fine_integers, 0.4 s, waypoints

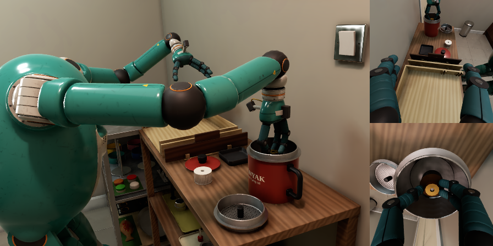R 596 -277 127, 0 -1 -100, 88 48 0, 29, tips 0 -23 145, 12 23 147, -12 23 147. L 520 216 272, 12 -82 -56, -99 -16 2, 126, tips 0 75 145, 12 -74 147, -12 -74 147. Camera 188 -981 479, 22 93 -31, 96 -25 -7
59618,-27695,12672,16063,26958,-63,2905,0,-2326,14499,1152,2300,14678,-1151,2277,14678,52004,21617,27246,17844,-15109,9257,12610,0,7515,14544,1152,-7410,14652,-1152,-7410,14652

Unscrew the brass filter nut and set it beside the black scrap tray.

59625,-27522,12816,26275,17163,-67,2919,0,-2357,14507,1152,2253,14603,-1152,2265,14683,52008,21604,27233,17853,-15097,9260,12610,0,7515,14544,1151,-7410,14652,-1151,-7410,14652
